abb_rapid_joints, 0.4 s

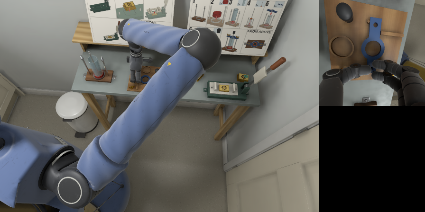R joints 123 22 -127 112 -60 30 -29, 664 -88 840, -17 -2 -99, -91 -38 16, 0, tips 0 -13 157, 15 10 158, -15 10 159. Torso joints 515. Base. Camera 115 -495 1856, 40 19 -90, 44 -90 1
MoveAbsJ [123.3,22.2,-127.4,111.6,-60.1,29.5,-28.7], vmax, fine, tool0;
g_MoveTo 0.5;
Set_thumb [0.0,-12.8,156.7];
Set_index [15.2,10.0,158.4];
Set_middle [-15.2,10.2,158.5];
Set_torso [515.2];
Set_base [0.0,0.0,0.0];

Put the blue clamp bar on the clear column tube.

MoveAbsJ [123.6,22.6,-127.2,112.1,-59.9,29.0,-28.5], vmax, fine, tool0;
g_MoveTo 15.0;
Set_thumb [0.0,-22.7,158.6];
Set_index [15.2,21.3,159.9];
Set_middle [-15.2,21.0,160.4];
